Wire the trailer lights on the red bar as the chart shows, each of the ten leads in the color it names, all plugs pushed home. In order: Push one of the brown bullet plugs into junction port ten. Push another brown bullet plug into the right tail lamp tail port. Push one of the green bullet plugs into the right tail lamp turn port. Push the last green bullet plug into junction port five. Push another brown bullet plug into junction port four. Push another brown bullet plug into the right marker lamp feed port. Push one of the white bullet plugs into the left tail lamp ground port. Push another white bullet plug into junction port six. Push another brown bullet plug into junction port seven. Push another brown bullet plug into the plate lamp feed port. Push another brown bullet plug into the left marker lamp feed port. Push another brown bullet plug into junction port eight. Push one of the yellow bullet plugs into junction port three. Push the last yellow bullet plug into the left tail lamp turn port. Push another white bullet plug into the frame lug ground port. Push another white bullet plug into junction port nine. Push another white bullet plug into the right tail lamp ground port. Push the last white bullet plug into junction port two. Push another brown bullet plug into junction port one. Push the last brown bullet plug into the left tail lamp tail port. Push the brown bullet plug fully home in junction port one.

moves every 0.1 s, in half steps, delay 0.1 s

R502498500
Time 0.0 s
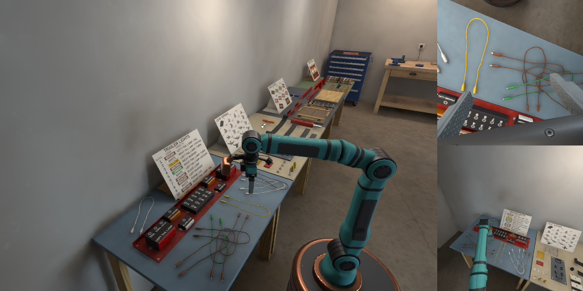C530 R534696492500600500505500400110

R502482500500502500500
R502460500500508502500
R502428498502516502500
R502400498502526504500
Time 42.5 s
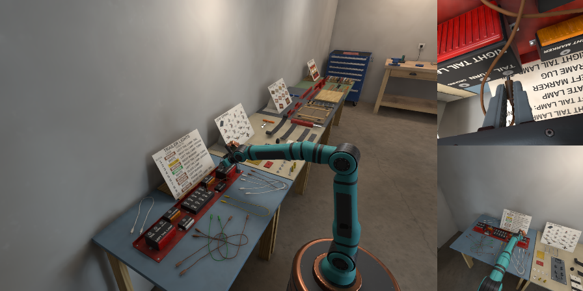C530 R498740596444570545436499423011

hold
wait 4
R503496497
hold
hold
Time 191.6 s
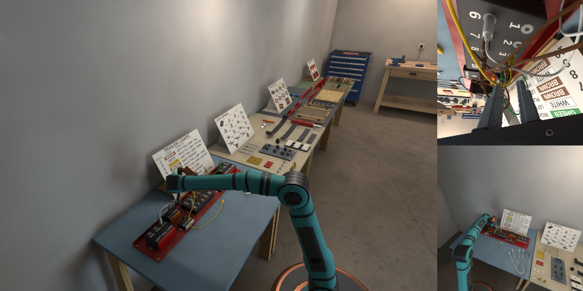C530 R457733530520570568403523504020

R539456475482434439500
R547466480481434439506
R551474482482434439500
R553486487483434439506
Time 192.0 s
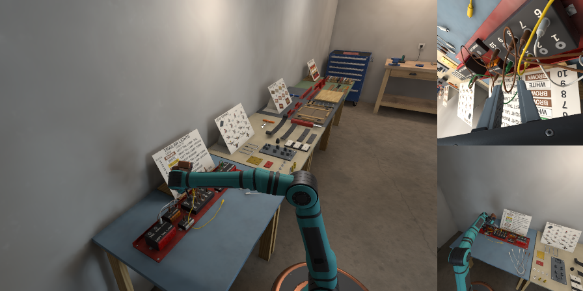C530 R462725525519571568425556464026

R555492489483434438500
R558498493483434438506
R556502493482434438500
R556506493481434439506
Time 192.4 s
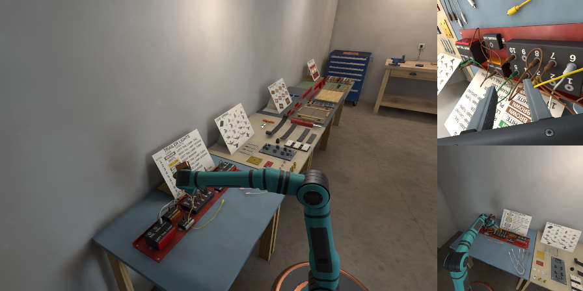C530 R472723524519571568472570435038

R554512493483434438500
R554516493482434439505
R553520493484434440500
R552526494483434440506
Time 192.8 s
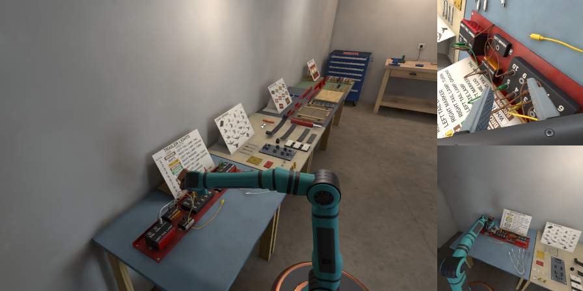C530 R481726523518571568527563427049

R549532493483434439500
R548538493483436442500
R544542493484440443500
R543542496486446448500
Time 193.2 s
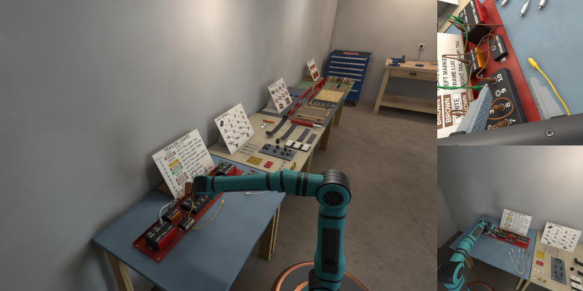C530 R490731522517571568574537443055

R537542496488454457500
R532536496490462465500
R525532495492470473500
R519522497495480482500
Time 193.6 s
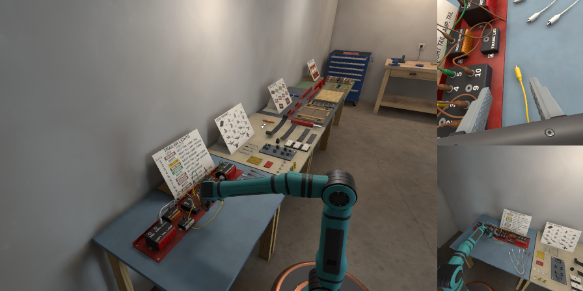C530 R496739521516572568594509468055

R512512498497490490500
hold
hold
hold
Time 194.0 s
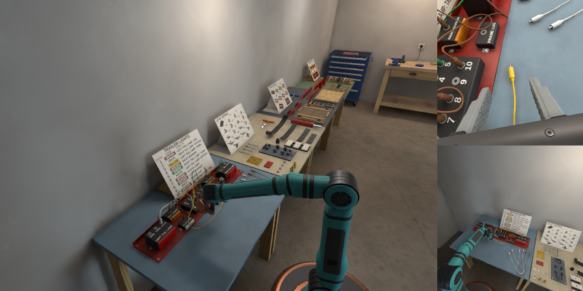C530 R499742521516572568597500477055

R505508509501500502489
R507522521500500500476
R510538535500498500500
R513548545500498500494
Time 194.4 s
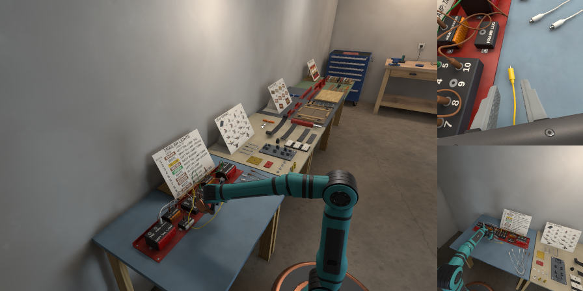C530 R499745524516572568597500477031

R515552549
R515554544500498500500
R513550536
R508542528
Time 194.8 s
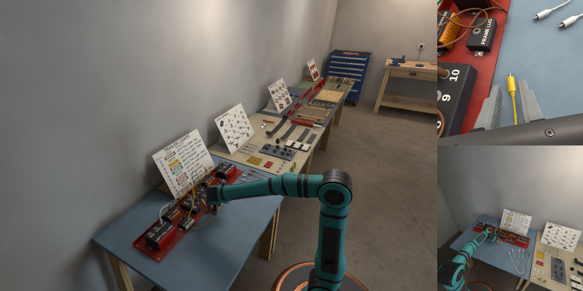C530 R501755532516572568598500478025

R506532520
R504524512
R503514505
R503504501
